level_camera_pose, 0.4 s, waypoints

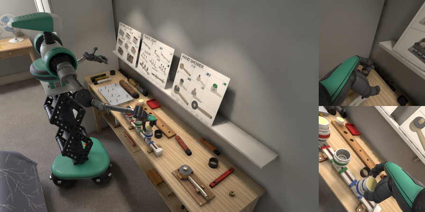R -67 947 1092, 0 100 0, 60 0 80, 49, tips 15 15 125, 24 79 125, 6 79 126, -10 40 66, -21 39 60. L -518 882 2009, 75 64 17, 21 1 -98, 52, tips 15 -13 124, 24 -81 125, 6 -80 125, -10 -41 66, -21 -39 60. Base. Camera 1096, 0 58 82, 100 -1 0
R483737523500600500560500580049t500500500i500500500m500500500r500500500l500500500 L371721752575564517521501402052t500500500i500500500m500500500r500500500l500500500 B500500500

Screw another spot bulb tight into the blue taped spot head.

R483737523500600500583500556024t500509500i500492500m500491500 Li500499500m500499500
